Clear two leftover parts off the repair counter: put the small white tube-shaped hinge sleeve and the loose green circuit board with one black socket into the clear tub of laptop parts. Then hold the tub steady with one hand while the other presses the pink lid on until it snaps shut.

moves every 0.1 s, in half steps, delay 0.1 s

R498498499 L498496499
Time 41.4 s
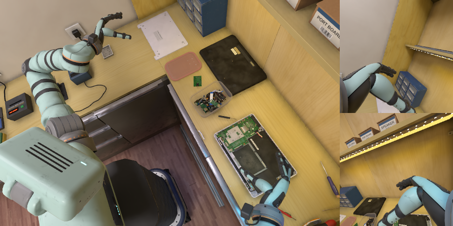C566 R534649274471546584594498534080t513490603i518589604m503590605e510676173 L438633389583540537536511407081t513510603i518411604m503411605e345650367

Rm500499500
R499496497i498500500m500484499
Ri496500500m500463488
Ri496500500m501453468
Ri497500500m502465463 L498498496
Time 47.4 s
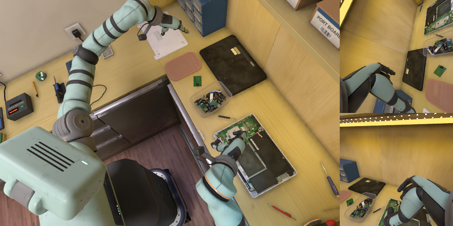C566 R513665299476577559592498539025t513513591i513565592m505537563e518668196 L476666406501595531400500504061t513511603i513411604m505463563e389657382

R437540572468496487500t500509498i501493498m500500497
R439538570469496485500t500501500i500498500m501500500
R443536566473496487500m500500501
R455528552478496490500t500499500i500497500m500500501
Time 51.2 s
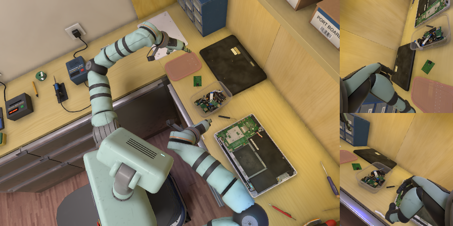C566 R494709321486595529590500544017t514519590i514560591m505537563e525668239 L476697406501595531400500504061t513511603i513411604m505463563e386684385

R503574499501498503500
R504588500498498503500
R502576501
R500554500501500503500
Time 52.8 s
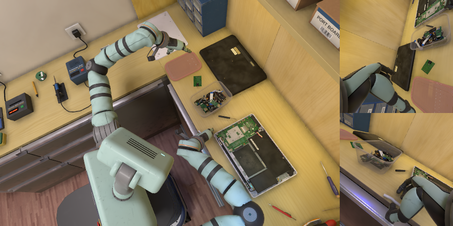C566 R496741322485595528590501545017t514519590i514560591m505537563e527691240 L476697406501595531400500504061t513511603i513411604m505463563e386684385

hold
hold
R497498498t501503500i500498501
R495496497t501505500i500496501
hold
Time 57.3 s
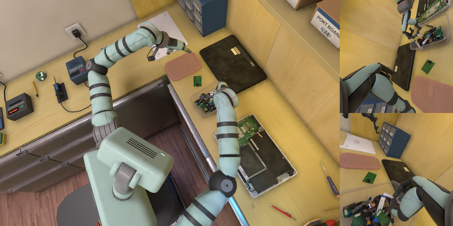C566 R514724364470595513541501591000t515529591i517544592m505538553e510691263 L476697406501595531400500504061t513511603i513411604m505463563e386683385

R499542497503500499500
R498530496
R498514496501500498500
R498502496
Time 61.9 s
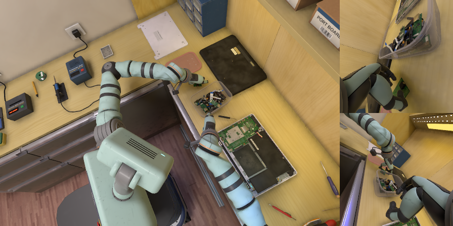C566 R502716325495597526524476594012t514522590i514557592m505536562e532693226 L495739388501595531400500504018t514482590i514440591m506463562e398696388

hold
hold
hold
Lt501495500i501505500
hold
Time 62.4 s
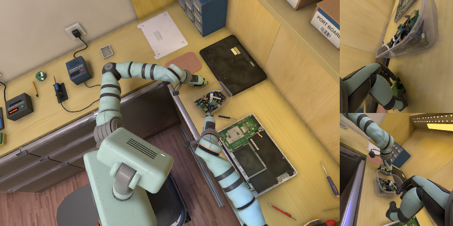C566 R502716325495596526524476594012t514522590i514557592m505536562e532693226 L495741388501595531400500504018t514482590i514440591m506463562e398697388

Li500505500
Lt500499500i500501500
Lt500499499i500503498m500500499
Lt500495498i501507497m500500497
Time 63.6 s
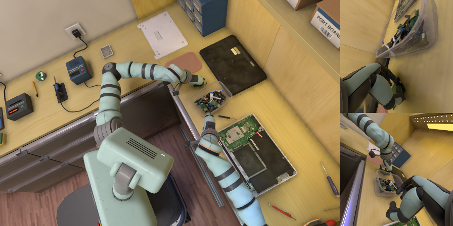C566 R502716325495596526524476594012t514522590i514557592m505536562e532693226 L495741388501595531400500504003t515473589i516452590m505463559e398697388

Li501508497
Lt501491497m500500497
L499498497
hold
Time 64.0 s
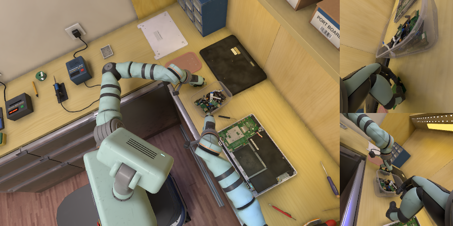C566 R502716325495596526524476594012t514522590i514557592m505536562e532693226 L495741388501595531400500504003t515472590i516452591m505463556e398697388

Lt501491496m500500498
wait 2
L498490499m500499499
L498476499
L499462497
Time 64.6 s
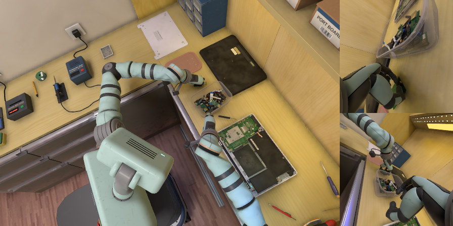C566 R502716325495597526524476594012t514522590i514557592m505536562e532693226 L495740388501595531400500504003t515472590i516452592m505463554e398697388

L498452496
L497440498
L498430499
L498436499
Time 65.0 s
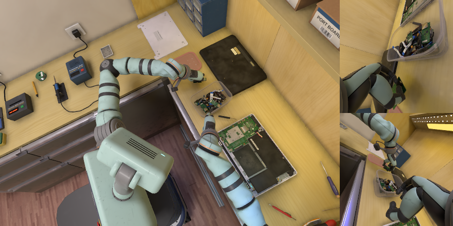C566 R502716325495596526524476594012t514522590i514557592m505536562e532693226 L495729388501595531400500504003t515472590i516452592m505462553e398691388

L498452496
L497470498
L498486499
hold
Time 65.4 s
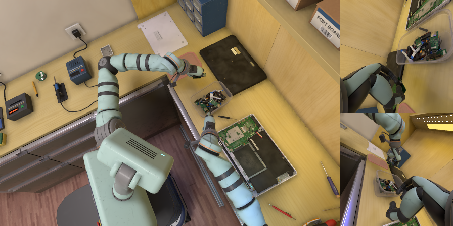C566 R502716325495596526524476594012t514522590i514557592m505536562e532693226 L494720388501595531400500504003t515472590i516452592m505462553e398686388

hold
L506496475
L514494452
L523494431
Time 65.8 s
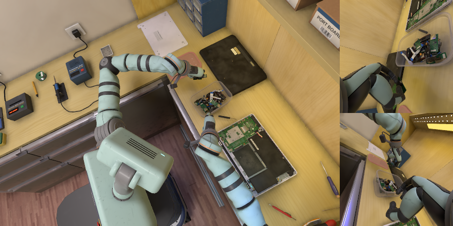C566 R502716325495597526524476594012t514522590i514557592m505536562e532693226 L496720385501595531400500504003t515472590i516452592m505462553e400687388

L529494414
L533494405
L532496406
L528504416
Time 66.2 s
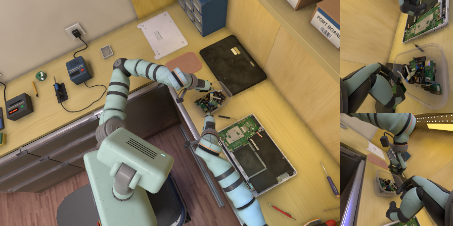C566 R502716325495597526524476594012t514522590i514557592m505536562e532693226 L502720366501595532400500503003t515472590i516452592m505462553e413693388

L523516431
L511534460
L503544485
L499542497
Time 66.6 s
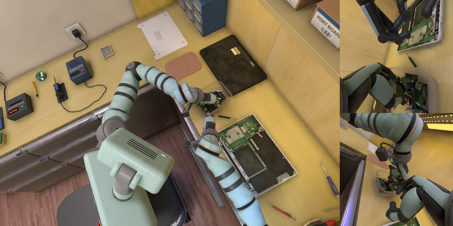C566 R502716325495596526524476594012t514522590i514557592m505536562e532693227 L506726355501595531400500503003t515472590i516452592m505462553e425698386

L499530497
L499514497
hold
hold
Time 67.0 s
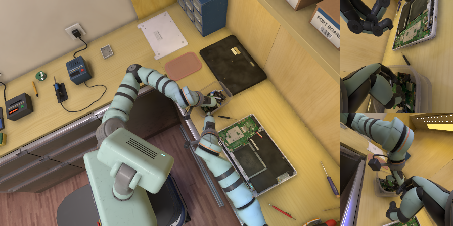C566 R502716325495596526524476594012t514522590i514557592m505536562e532693227 L507732355501595531400500503003t515472590i516452592m505462553e424703386

Li501509495
hold
hold
hold
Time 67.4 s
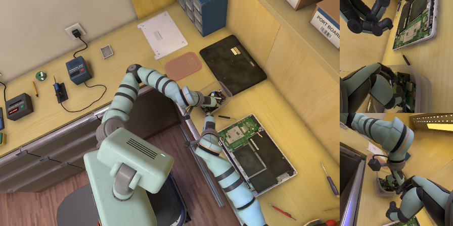C566 R502716325495596526524476594012t514522590i514557592m505536562e532693226 L507732355501595531400500504003t515472590i517452592m505462553e424703386

hold
hold
hold
hold
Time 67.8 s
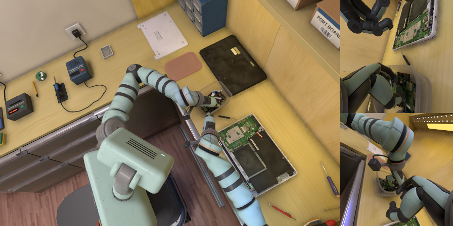C566 R502716325495596526524476594012t514522590i514557592m505536562e532693227 L507732355501595531400500504003t515472590i517452592m505462553e424703386

hold
hold
hold
hold
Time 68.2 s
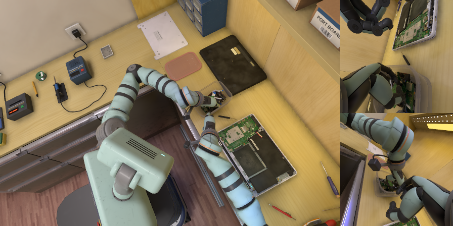C566 R502716325495596526524476594012t514522590i514557592m505536562e532693227 L507732355501595531400500504003t515472590i517452592m505462553e424703386

hold
hold
hold
Lt502492496i500509494
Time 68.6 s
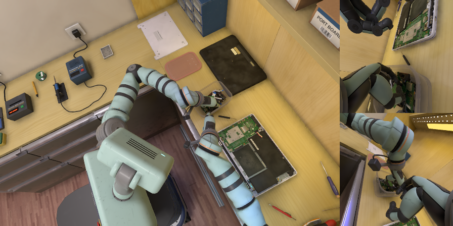C566 R502716325495596526524476594012t514522590i514557592m505536562e532693227 L507732355501595531400500504003t515472590i517452592m505462553e424703386

hold
hold
Li502508495
hold
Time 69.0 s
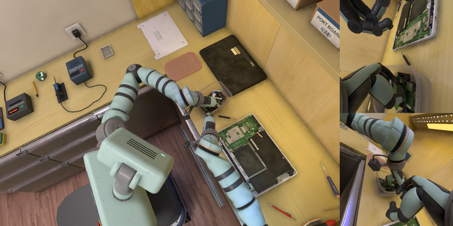C566 R502716325495596526524476594012t514522590i514557592m505536562e532693227 L507732355501595531400500504003t516473590i515452591m505462553e424703386

hold
hold
hold
hold
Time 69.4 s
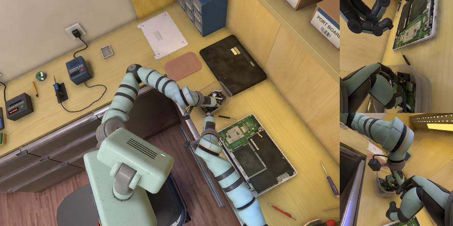C566 R502716325495596526524476594012t514522590i514557592m505536562e532693227 L507732355501595531400500504003t516472590i517452591m505462553e424703386

hold
hold
hold
hold
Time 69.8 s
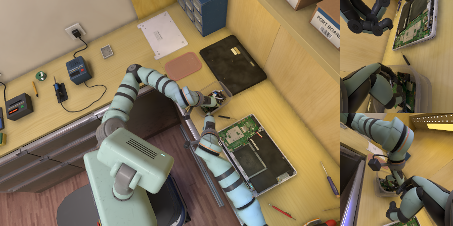C566 R502716325495596526524476594012t514522590i514557592m505536562e532693227 L507732355501595531400500504003t516472590i517452591m505462553e424703386

hold
hold
hold
hold
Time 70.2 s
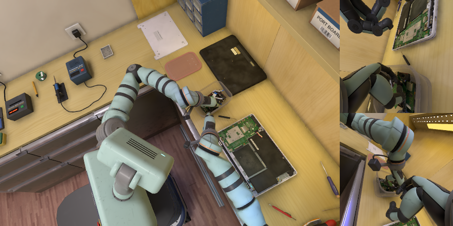C566 R502716325495596526524476594012t514522590i514557592m505536562e532693227 L507732355501595531400500504003t516472590i517452591m505462553e424703386

hold
hold
hold
hold
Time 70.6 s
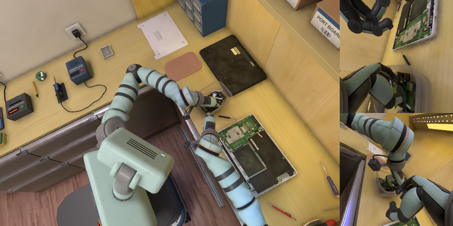C566 R502716325495596526524476594012t514522590i514557592m505536562e532693227 L507732355501595531400500504003t516472590i517452591m505462553e424703386

hold
hold
hold
hold
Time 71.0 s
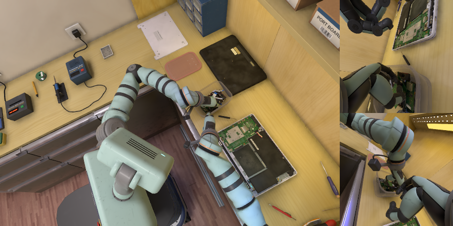C566 R502716325495596526524476594012t514522590i514557592m505536562e532693227 L507732355501595531400500504003t516472590i517452591m505462553e424703386

hold
hold
hold
hold
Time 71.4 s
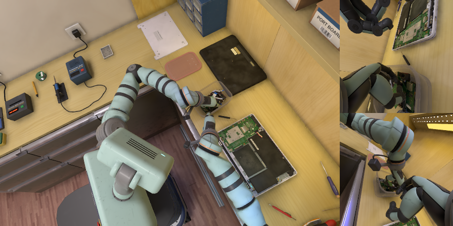C566 R502716325495596526524476594012t514522590i514557592m505536562e532693227 L507732355501595531400500504003t516472590i517452591m505462553e424703386

hold
hold
hold
hold
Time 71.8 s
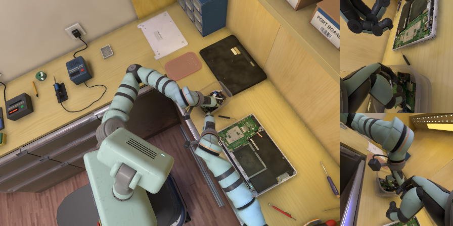C566 R502716325495596526524476594012t514522590i514557592m505536562e532693227 L507732355501595531400500504003t516472590i517452591m505462553e424703386

hold
hold
hold
Rt503502501i500503502m500500501
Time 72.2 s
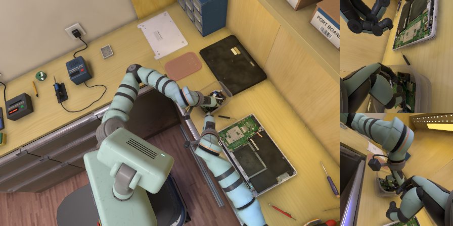C566 R502716325495596526524476594012t514522590i514557592m505536562e532693227 L507732355501595531400500504003t516472590i517452591m505462553e424703386

Rt521512502i499515507m499499513
Rt536528496i501542503m498524538
Rt537542484i503551494m498568537
Rt519548474i507540487m499585511
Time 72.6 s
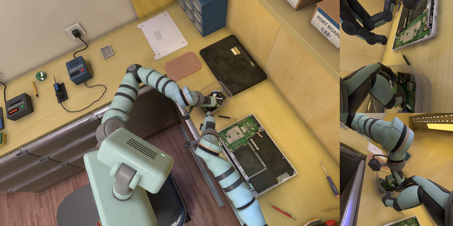C566 R502716325495596526524476594015t543539592i514586599m504546592e532693227 L507732355501595531400500504003t516472590i517452591m505462553e424703386

Rt496542473i507520488m500564488
Rt489525483i505508493
Rt494509493i503502498m501507495
Rt498498504i502496504m500485509
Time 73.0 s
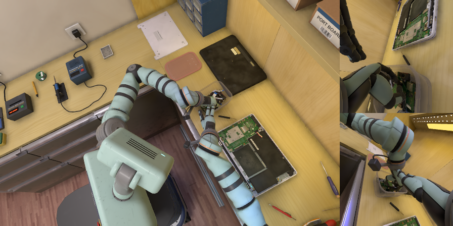C566 R502716325495596526524476594022t552584564i521616586m503622592e532693227 L507732355501595531400500504003t516472590i517452591m505462553e424703386

Rt494491511i502485512m500437511
Rt486486514i502481514m501414480
Rt480484511m501435451
Rt484489506i501493504m501473454
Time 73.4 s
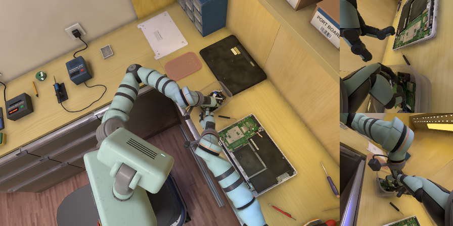C566 R502716325495596526524476594000t540575576i524601598m504545590e532693227 L507732355501595531400500504003t516472590i517452591m505462553e424703386

Rt491495502i500493503
Rt498498500i500495502m500500493
Rt500498501
Rt500498500
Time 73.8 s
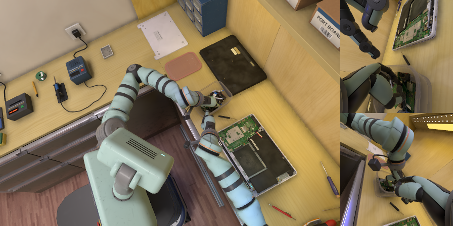C566 R502716325495596526524476594000t528568579i524593601m505534555e532693227 L507732355501595531400500504003t516472590i517452591m505462553e424703386

Rt500498500 Lt501494498i499506497
Rt499499500 Lt500499499i500501499
Lt500501500i500499500
Lt500502500i501498500
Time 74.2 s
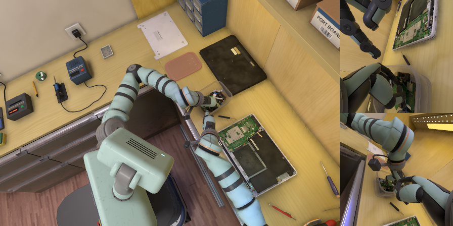C566 R502716325495596526524476594000t528566579i524592602m505534554e532693227 L507732355501595531400500504004t516473590i516452591m505462553e424703386

Lt500502500i500498500
Lt500503500i501497500
Lt499505500i500493500m500501502
Lt499503500i499494500m500500505
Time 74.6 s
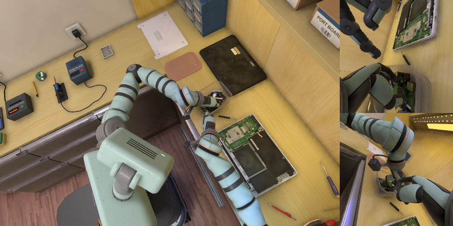C566 R502716325495596526524476594000t527566579i524592602m505534554e532693227 L507732355501595531400500504008t516476590i517449591m505462553e424703386

Lt499501500i498496500m500501506
Lt499500500i498498500m500500505
Lm500500504
Lm500500503
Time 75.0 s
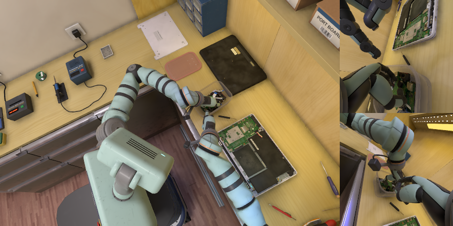C566 R502716325495596526524476594000t527566579i524592602m505534554e532693227 L507732355501595531400500504012t515478590i515444591m505464559e424703386

L498494499
L498492499
L498486499
L497466501
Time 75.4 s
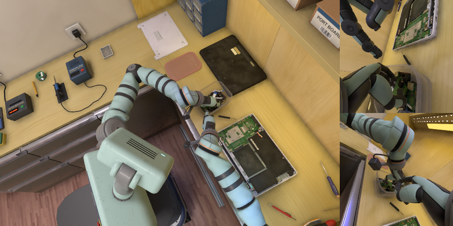C566 R502716325495596526524476594000t527566579i524592602m505534554e532693227 L507731355501595531400500504013t515478590i515443591m505464562e424702386

R494496501 L492452512496498500500
R481498514500502500500 L482456539487492499500e466480509
R467502533500504500500 L471468564481484497500
R453504551500506500500 L463484583474480495500
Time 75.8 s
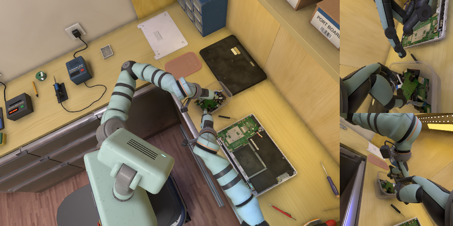C566 R500716328495596526525476594000t527566579i524592602m505534554e531693229 L504723361501597525400501499013t515478590i515443591m505464562e420697387

R442502560501508498500 L459494593473480494500
R436506563501508498500 L456498595471478493500
R436512563501508498500 L456500595471478493500e430462491
R443522559501508498500 L457500596473478494500e443468489
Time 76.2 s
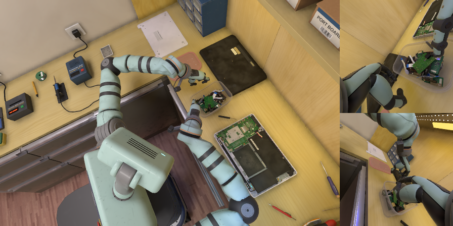C566 R487718342497597526530476592000t527566579i524592602m505534553e525692245 L495723381503600503402503483013t515478590i515443591m505464562e400688388

R451532550502506501500e471508534 L456500595473478494500e457480489
R461542539502504501500e463532543 L454506594474480495500e468508494
R470548533e466544535 L456514591476482497500
R478540524 L460518581482486498500
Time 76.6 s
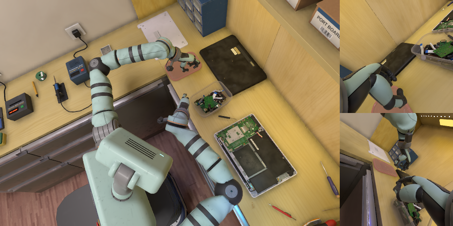C566 R478726352498597525534477591000t527565579i524592602m505534553e515695258 L487724402508598483405502468013t515478590i515443591m505464562e389684386

R485528512 L462522571487490499500
R491512503 L466528564491492499500
R497502498 L470530557494492498500
L475528546496494500500
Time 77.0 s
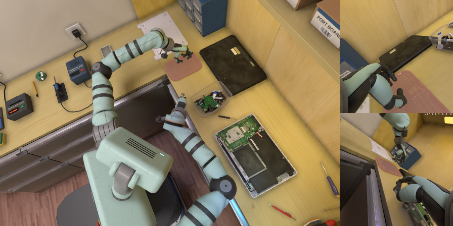C566 R475732355498597526534476591000t527565579i524592602m505534553e511699261 L479729418512596474408501460013t515478590i515443591m505464562e388692386

R499496497 L481520533497498501500
L490508515
hold
hold
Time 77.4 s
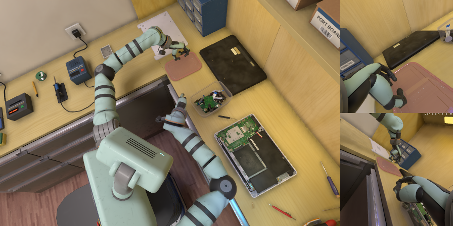C566 R475732355498597526534476591000t527565579i524592602m505534553e511700261 L476733424513595472409500459013t515478590i515443591m505464562e389697386

hold
L494510494500498500500
L493522493
L494522494
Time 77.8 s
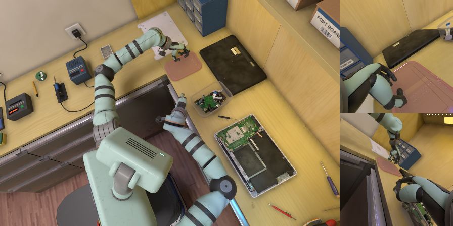C566 R475732355498597526534476591000t527565579i524592602m505534553e511700261 L476736424513595472409500458013t515478590i515443591m505464562e388697386

L496518495500498500500
L496516495
L497512493
L496506481
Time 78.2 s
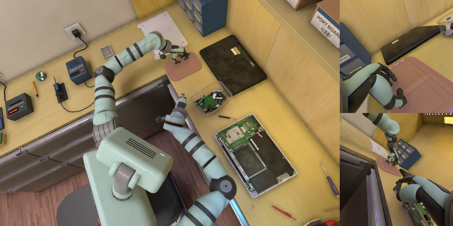C566 R475732355498597526534476591000t527565579i524592602m505534553e511700261 L476740424513595472410500457013t515478590i515443591m505464562e388700385

L494506465i499500501
L495506456
L494506451t500502502
L492506450
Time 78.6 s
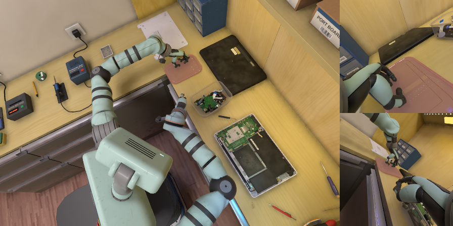C566 R475732355498597526534476591000t527565579i524592602m505534553e511700261 L475740418513595472410500457011t514477589i514443591m505464562e384698385

L492506450t500503503
L492506450t501503503
L492506450t501504503i499500502
L493506448
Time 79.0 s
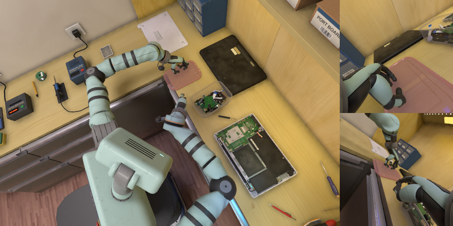C566 R475732355498597526534476591000t527565579i524592602m505534553e511700261 L474740407513595473410500457010t514476589i514443591m505464562e379696383

L493506448t501505503
L493506452
L493504462t501505503
L493490477
